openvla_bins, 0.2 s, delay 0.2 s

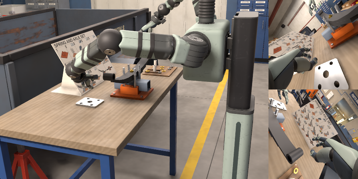R 73 -277 1860, 3 94 34, -100 -1 10, 35, tips 16 52 96, 37 97 97, 4 100 104, -8 35 50. L -214 4 1544, 17 82 55, 0 56 -83, 37, tips 25 -54 95, 23 -111 90, 3 -95 106, -8 -34 53. Base. Camera 1388, -3 -94 -34

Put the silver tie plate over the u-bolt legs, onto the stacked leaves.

128 128 128 128 128 128 108 128 128 128 128 128 128 128 128 128 128 128 128 128 128 128 128 128 128 74 125 121 121 128 127 127 128 126 126 127 104 120 128 128 128
